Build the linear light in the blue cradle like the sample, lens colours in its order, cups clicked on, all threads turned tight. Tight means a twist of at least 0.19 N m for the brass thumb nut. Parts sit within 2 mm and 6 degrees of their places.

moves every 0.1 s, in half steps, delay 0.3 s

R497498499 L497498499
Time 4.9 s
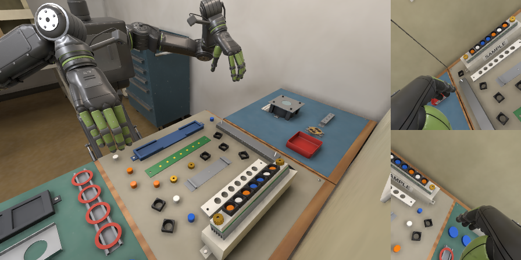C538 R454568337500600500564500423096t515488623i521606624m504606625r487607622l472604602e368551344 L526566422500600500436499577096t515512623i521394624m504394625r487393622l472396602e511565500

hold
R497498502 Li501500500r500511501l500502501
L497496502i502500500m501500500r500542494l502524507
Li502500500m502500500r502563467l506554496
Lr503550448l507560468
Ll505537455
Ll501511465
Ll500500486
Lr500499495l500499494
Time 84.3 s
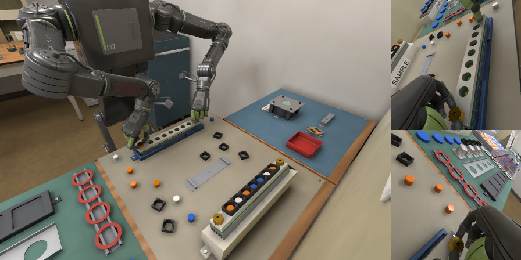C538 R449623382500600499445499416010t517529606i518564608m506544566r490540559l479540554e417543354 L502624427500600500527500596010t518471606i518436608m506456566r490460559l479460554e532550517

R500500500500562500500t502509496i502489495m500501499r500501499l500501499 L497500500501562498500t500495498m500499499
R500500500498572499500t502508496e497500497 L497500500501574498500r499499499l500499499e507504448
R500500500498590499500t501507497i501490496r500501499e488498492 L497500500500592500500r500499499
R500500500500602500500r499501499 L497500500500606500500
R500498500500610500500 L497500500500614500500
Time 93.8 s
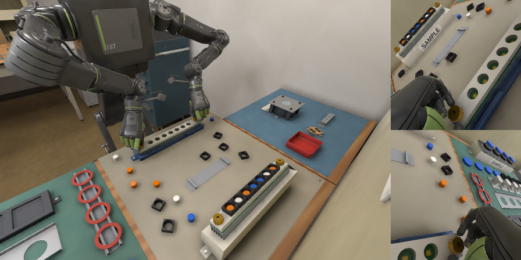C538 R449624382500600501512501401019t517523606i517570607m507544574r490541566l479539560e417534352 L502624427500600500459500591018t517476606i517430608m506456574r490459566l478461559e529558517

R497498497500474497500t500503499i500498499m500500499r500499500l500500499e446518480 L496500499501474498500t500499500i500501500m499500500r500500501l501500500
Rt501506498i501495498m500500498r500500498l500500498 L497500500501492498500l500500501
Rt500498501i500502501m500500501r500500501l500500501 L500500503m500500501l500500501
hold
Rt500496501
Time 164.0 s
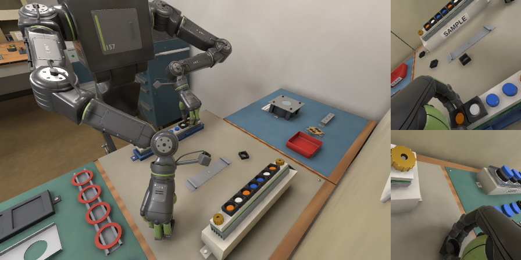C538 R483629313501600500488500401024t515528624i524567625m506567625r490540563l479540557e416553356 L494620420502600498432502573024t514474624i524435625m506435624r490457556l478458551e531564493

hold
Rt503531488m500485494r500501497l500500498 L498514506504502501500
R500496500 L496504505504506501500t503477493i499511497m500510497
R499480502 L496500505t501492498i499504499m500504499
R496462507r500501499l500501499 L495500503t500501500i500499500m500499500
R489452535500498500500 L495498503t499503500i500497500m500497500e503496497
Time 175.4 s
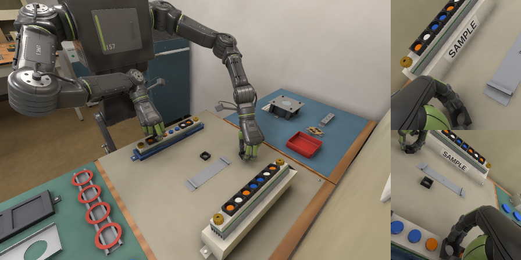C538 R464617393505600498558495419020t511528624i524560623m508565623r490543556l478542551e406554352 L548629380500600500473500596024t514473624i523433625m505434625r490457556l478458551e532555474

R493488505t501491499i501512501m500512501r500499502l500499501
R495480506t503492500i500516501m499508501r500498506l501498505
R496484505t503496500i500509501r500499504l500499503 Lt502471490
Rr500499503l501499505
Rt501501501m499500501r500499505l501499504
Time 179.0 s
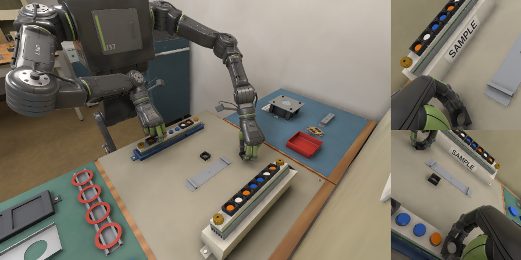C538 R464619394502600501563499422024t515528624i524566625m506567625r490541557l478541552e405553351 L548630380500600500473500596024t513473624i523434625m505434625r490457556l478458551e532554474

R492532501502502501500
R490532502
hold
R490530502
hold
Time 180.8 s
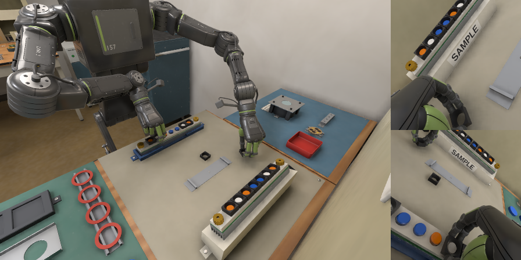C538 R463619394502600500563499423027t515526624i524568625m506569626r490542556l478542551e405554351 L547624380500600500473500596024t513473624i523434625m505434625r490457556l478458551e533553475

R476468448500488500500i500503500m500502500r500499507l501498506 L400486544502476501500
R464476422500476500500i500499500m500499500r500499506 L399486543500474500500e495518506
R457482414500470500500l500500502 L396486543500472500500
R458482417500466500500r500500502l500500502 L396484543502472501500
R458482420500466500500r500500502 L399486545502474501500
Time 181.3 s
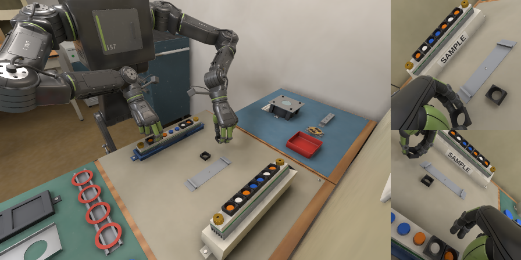C538 R460613387501600500568499427042t515519624i524576626m506576625r490540562l479540556e399548347 L523618392500600500458500591024t513473624i523434625m505434625r490457556l478458551e535552485

R459484418501468498500t500501500 L397486547502476501500e480534462
R469498437501480498500l500500501 L399488545502482501500e476534457
R480510459 L404490542502488501500e473534454
R491510482 L428504533
L455514522501498498500
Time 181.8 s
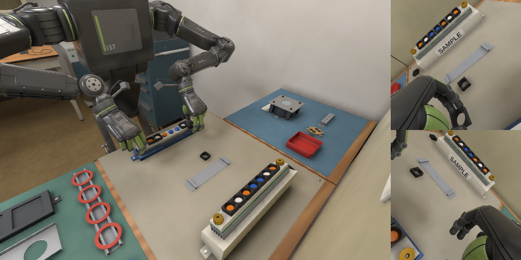C538 R449610364501600501586499450040t515519624i524574625m506575625r490540566l479539559e366533343 L495614403501600500437501578024t513473624i523434625m505434625r490457556l478458551e532560481

L478512513
L493504505502500501500
R500498503 L500500503
hold
hold
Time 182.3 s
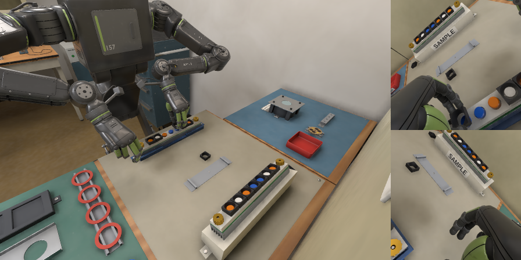C538 R447611360501600501587499451040t515519624i524574625m506575625r490540566l478539559e360532344 L481615409501600500434501575024t513473624i523434625m505434625r490457556l478458551e526568474

hold
R500498503 L500498503
R502498504 L500498506
Lt504470489m501514494
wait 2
L500506500
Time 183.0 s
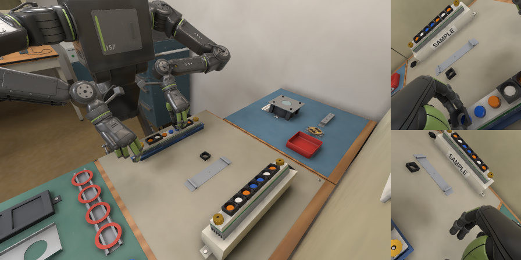C538 R448612360501600501587499451040t515519624i524574625m506575625r490540566l478539559e361532343 L481615409500600501434500575024t513473624i523434625m505434625r490457556l478458551e526567474

L500514500
L499516502498500499500
L499516502
L500514503500498500500
L499514504
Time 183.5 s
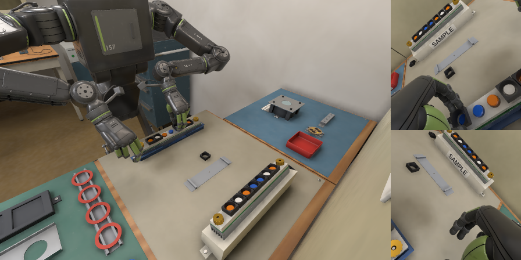C538 R448612360501600501587499451040t515519624i524574625m506575625r490540566l478539559e361532343 L482618409500600501434500575024t513473624i524434625m507434625r490457556l478458551e526568475

L500520506500496500500
L499524507t506470489
L501528508
L501532508504498501500
hold
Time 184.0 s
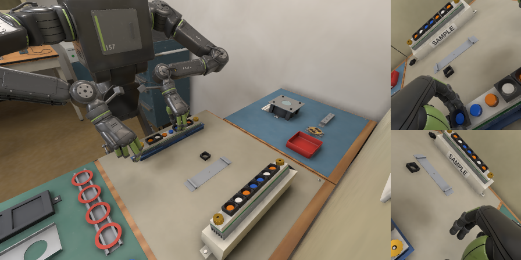C538 R447611360501600501587499451040t515519624i524574625m506575625r490540566l478539559e361532343 L481620409501600499433502574024t512473624i523435625m507434624r490457556l478458551e525570475

hold
L499516507503502500500e502498501
L499504507504504501500t504477493i499510498m499510498e506492500
L499502507t501492498i500504499m499504499
L498500506502502501500t499501500i500499500m500500499
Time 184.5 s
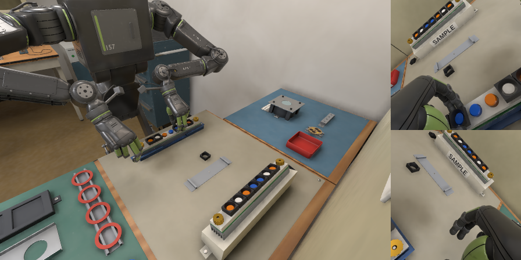C538 R447611360501600501587499451040t515519624i524574625m506575625r490540566l478539559e361532343 L481620409501600499432502573024t512474624i523435624m507434623r490457556l478458551e525570475

L498500506t499503500i499497500m500498500
L498496506t500505500i499496500m501496500
L499484504t501507500i500493500m500493501r500502504l500501501
L500470503t502505500i500492500m499492501l501502505
L502462501t502502500i500496500m499496501r500502507l500501504
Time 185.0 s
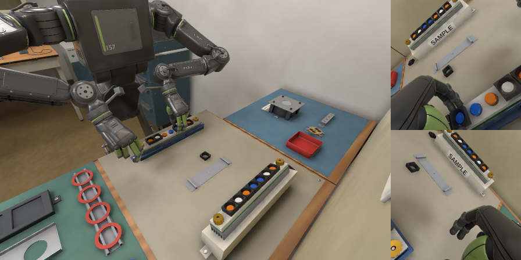C538 R448612360501600501587499451040t515519624i524574625m506575625r490540566l478539559e361532343 L481620409501600500434500575029t513476624i523432625m507432624r490457556l478458551e526569475

L500466503m499500500r500500504l500501503
L500478503i500501500r500500504l500500502
Lm500501500r500500502
Lr500500502l500500502
Lr500500502
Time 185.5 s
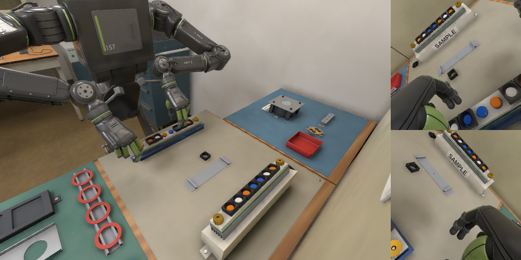C538 R448611360501600501587499451040t515519624i524574625m506575625r490540566l478539559e361532343 L481613410500600501434500575041t515481624i523425625m506425625r490459563l478460556e526567474

Ll500500502 B501501500
Lr500501501l501500501 B508506500
B519515500
Ll501501501 B530524500
B537529500
B536528501
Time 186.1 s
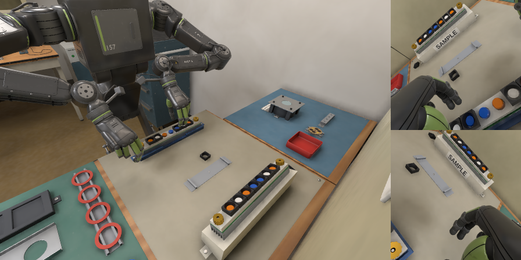C538 R449611360502600501587499451040t515519624i524574625m506575625r490540566l478539559e362532343 L483612409501600501434500575041t515481624i523426625m506425625r490460566l478460559e528567474

B528522501
L489496501 B515512500
hold
hold
hold
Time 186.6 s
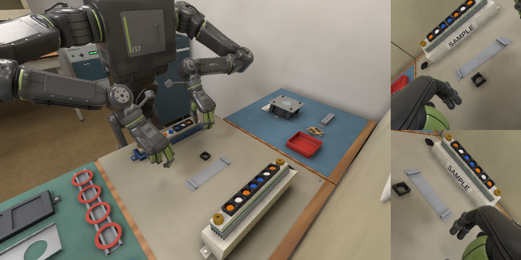C538 R474612355500600501587500451040t515520624i524574625m506575625r490540566l478539559e384532339 L508613405499600501433499575041t515481624i523426625m506425625r490460566l479461560e549567470

hold
hold
hold
hold
hold
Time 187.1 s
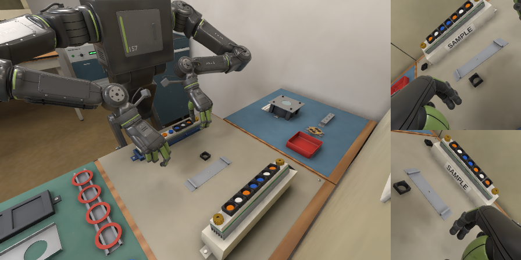C538 R471611356501600501587499451040t515519624i524574625m506575625r490540566l478539559e384532339 L504612405501600501434500575041t515481624i523426625m506425625r490460566l479461560e550567469

hold
L502496501
L518492491
R503498503 L537490481
R514494509 L561492468500504500500
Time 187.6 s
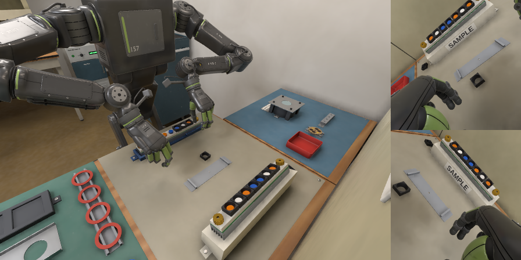C538 R472611356501600501587499451040t515519624i524574625m506575625r490540566l478539559e385532339 L505612405500600501434500575041t515481624i523426625m506425625r490460566l479461560e550567469

R527490518500502500500 L580498458500506500500
R548496530500508500500 L593504453499508502500e522464527
R567506541500514500500 L594508451497510500500e519468521
R578512547497518500500 L595508450498510499500e514474514
R579516549497518500500 L595510450498510499500e509480505
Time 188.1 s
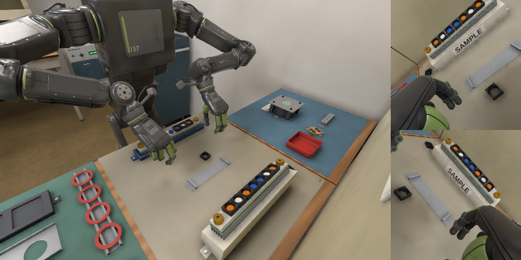C538 R476611358501600501586500450040t515519624i524574625m506575625r490540566l478539559e388533338 L520611397500600501436499577041t515481624i523426625m506425625r490460566l479461560e554562473

R579518549498520499500 L594510451498510499500
R576520546500520500500 L591510451498512499500
R573522546500518500500 L590508450497512500500
R568524544498516499500 L592508447497510500500
R549524531498510499500 L592510447498510499500
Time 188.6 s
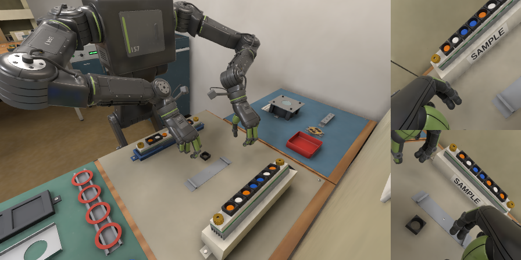C538 R497615371501600500577499436040t515519624i524574625m506575625r490540566l478539559e417541340 L546614383500600501444499583041t515481624i523426625m506425625r490460566l479461560e558555476

R530520517 L591512448498510499500e489490448
R512510508 L587514450498508499500
R500502503 L583514452500506497500
L561520462500504497500
L539518475
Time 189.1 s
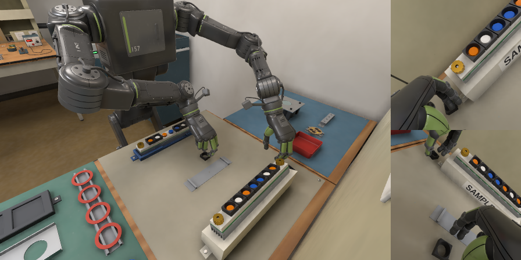C538 R511621379501600500570499428040t515520624i524574625m506575625r490540566l478539559e437549349 L572618370499600500452500588041t515481624i523426625m506425625r490460566l479461560e556553468

L516514490
hold
L496498502500500500500
hold
hold
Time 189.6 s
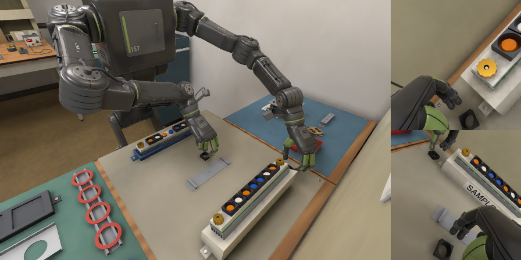C538 R511622379501600500570499429040t515519624i524574625m506575625r490540566l478539559e437549349 L585622362500600500454500589041t515481624i523426625m506425625r490460566l479461560e551554454

hold
hold
R497498500 L494496500
R496498499
L494496500
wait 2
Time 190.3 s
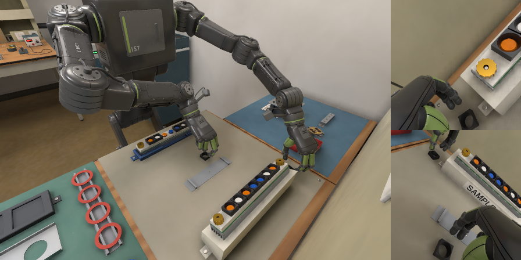C538 R511622379501600500570499429040t515519624i524574625m506575625r490540566l478539559e437549349 L585622362500600500454500589041t515481624i523426625m506425625r490460566l479461560e550554454

hold
R500512500
R500524500
R500530500
R500528500t500505500i500494500m500494500
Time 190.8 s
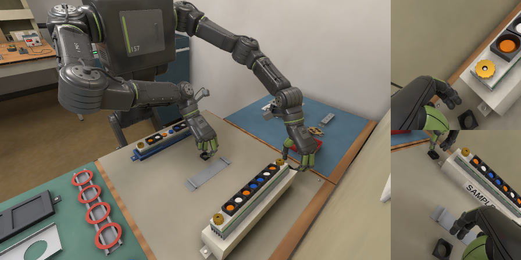C538 R511622379501600500570499429040t515519624i524574625m506575625r490540566l478539559e437549349 L584622362500600500454500589041t515481624i523426625m506425625r490460566l479461560e550554454

R497518500t500511500i500488500m500488500
R497506500t500511500i500487500m500488500
Rt500511500i500488500m500488500
R497500500t501510497i499495498m500496498r500500499
Rt503523492i498491496m500492495r500500497l501500498
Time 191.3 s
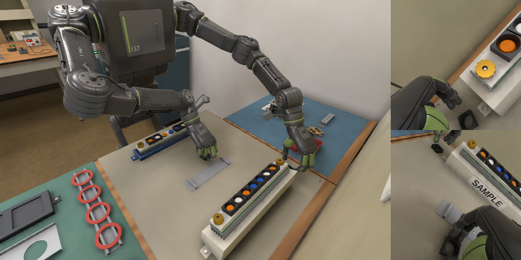C538 R511629379501600500570499429027t515525625i524567626m506567626r490540566l478539559e437553350 L584622362500600500454500589041t515481624i523426625m506425625r490460566l479461560e550554454

R496498502t504533487i497487494m499488492
R497480500t503530488r500500497l501501497
R495460503t503531488i497482494m499484493r500500497
R477446517500502500500t503530489r500500497l500500498
R454442532500504500500m500484494r500500497l500500498
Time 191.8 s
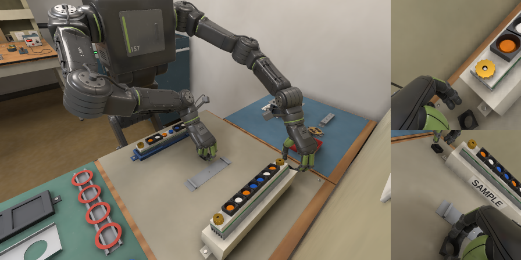C538 R511628379501600500570499429024t515527624i524566626m506566625r490540564l479539557e437553350 L584622362500600500454500589041t515481624i523426625m506425625r490460566l479461560e550554454

R434456547500504500500
R420474558500506500500r500501497l500501498
R416484562502506501500
R416484562502506501500e509504505
R416484562r499501498l500501498e531484513
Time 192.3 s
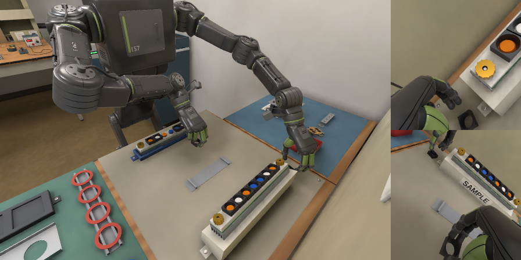C538 R500616386502600500568499427024t515527624i523566626m506566625r490540560l479540554e435548348 L584622362500600500454500589041t515481624i523426625m506425625r490460566l479461560e550554454

R421486559499504502500e550468516
R441500545e547476519
R463514529r500502499e528498516
R481512513
R492504504
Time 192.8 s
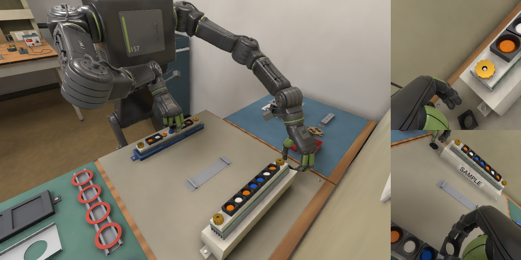C538 R479613402502600500565499424024t515527624i523566626m506566625r490542556l478542551e440546350 L584622362500600500454500589041t515481624i523426625m506425625r490460566l479461560e550554454

hold
hold
R499506502500498500500 L497510503
R500514500 L499524502
R498516499 L497530500
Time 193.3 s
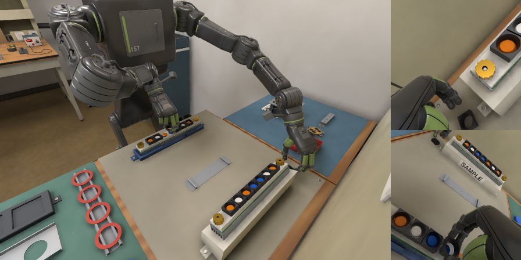C538 R475615404501600500564499424024t515527624i523566626m506566625r490543556l478542551e444547352 L584622362500600500454500589041t515481624i523426625m506425625r490460566l479461560e550554454

R497514500 L499526502t500495500i500505500m500506500
R496514502 L499516502t500489500i500511500m500512500
R496514502500502500500 Lt500489500i500511500m500512500
R494518500 L497498500t500490500i500511500m500512500
R493524502502504501500 Lt501495498i500501499m500502498
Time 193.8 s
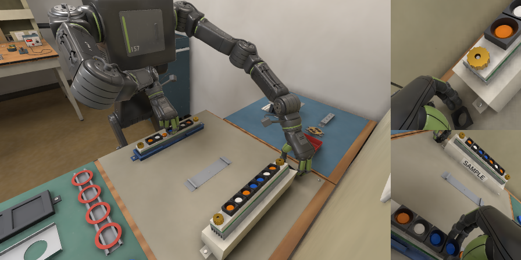C538 R475619404501600500565499424024t515527624i523566626m506566625r490543556l478542551e444548352 L585629362499600500454500589035t515479624i523428625m506429625r490460566l479461560e548557452

R493528502 Lt502482495i499505498m499506496r500500498l500500498
R492530501 Lt504470489i498510496m499511493r500500497
R490528502500502503500 Lt503470489i498513496m499514494r500500497l501500497
Lt503470489i498515495m499516494r500500497
Li498516495r500500497l501499497
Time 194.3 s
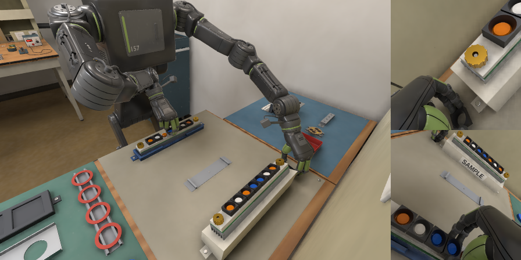C538 R476620404503600500563498423023t514527624i523565625m506566624r490543556l478542551e443549353 L584629362500600500454500589025t515474624i524434625m506434625r490460565l479461559e547558451

R490526502 Lr500500497
Lr500500497l500500498
L499498502r500500497l500500498
hold
L502498501
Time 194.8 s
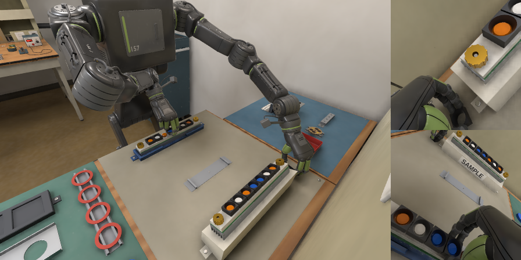C538 R476620404503600500563498422023t514527624i523565625m506565624r490543556l478542551e444550353 L585629362500600500454500589024t515473624i523434625m506435625r490460560l479460555e547558451

Lr500499499l500499498
hold
L497498500
Lr499499499l500499499
R493520502502498504500 L497488500
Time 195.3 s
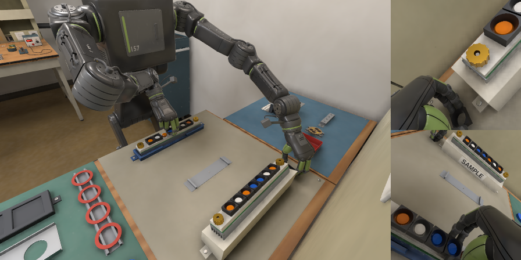C538 R476620404503600500563498422023t514527624i523565625m506565624r490543556l478542551e444550353 L585629362500600500454500589024t515473624i523434625m506435625r491460558l479460552e547558451

R496506502502496504500 L497470500
R497500503502496501500t502516496i499491498m500492498 L499440502r500498499
R497498503t499500500i500499500m500499500 L495414503e530458520
R497498503500498500500t500498500i500502500m500502500 L479404509500498500500e534450528
R497498503t500497500i500504500m500504500 L452414517500496500500
R496488502t500494500i500508500m500508500r500499502l500499501 L427438525500496500500
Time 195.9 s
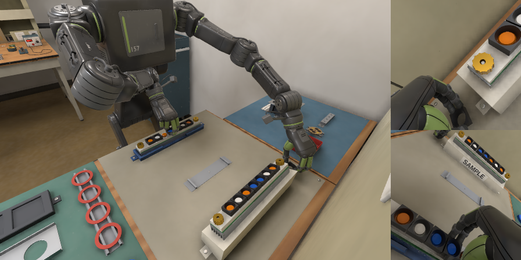C538 R476619404502600500564499424024t514526624i523565625m506565624r490543556l478542551e444549353 L585623362500600500454500589024t515474624i523434625m506435625r490458556l478459551e550555454

R494472495i500508500m500508500r500496503l500500503 L409468530500496500500
R486468473t501497500i500505500m500504501r500499505l500499503 L399490532502494501500
R474476438i500501500r500499503l501498506 L396498533502494501500
R463482411r500501505 L393500533502494501500e502504513
R463484398l500500503 L393500533502494501500
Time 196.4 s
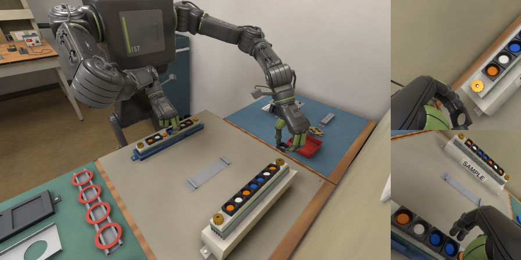C538 R475617404501600500565499424039t514520624i523573626m506573625r490541558l478541552e443547352 L571605367501600500451501587024t515473624i523434625m506435625r490457556l478459551e557546465

R463484398r500501503l500500502 L395498531500494500500t502470488
R462486402r500500502e349468471 L396498533502494501500
R460484408500500500500e330496487 L398498534502494501500
R453484416m501500500r500499501e333512508 L401498534500494500500
R445484422r500499501e342512526 L398500534500494500500
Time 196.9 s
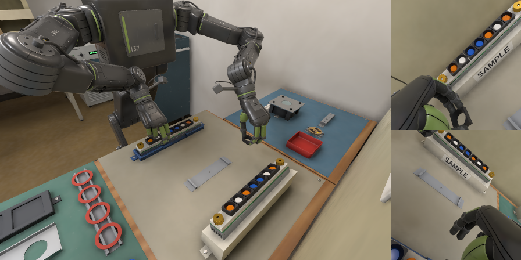C538 R468612381501600500565499424040t515519624i523574626m506574626r490541564l478540558e418531339 L544605375501600500446501584024t515473624i523434625m506435625r490457556l478459551e558549468

R439486427e360500539 L399500535502492501500
R439486430e372500549 L399500535502492501500
R440484431 L399500535502494501500
R448486440 L399500535500496500500e457526443
R465488455 L399500535500494500500e448528438
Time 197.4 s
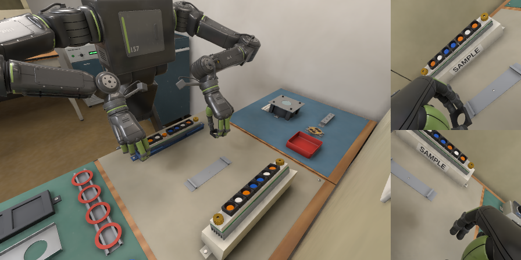C538 R455608358501600500565499424040t515519624i523574626m507574626r490540566l478539559e375532342 L516605384501600500441501580024t514473624i523434625m506434626r490457556l478459551e554554461

R481492473 L402498535e441532440
L402498535502496501500e431534439
L405510535502496501500e426536445
L413530531e429528453
L434544525500498500500e447514463
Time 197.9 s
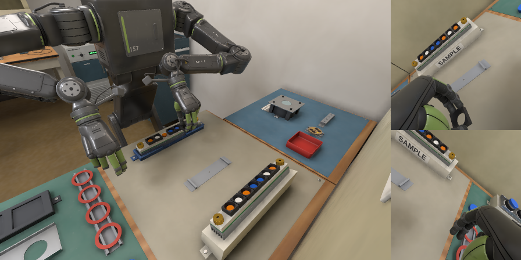C538 R443605343501600500565499424040t515519624i523574626m507574626r490540566l478539559e355530352 L489605392501600499436501577024t514473624i523434625m506434626r490457556l478459551e542562446

L464546514e470510483
R500498503 L489532507
L499514504
hold
hold
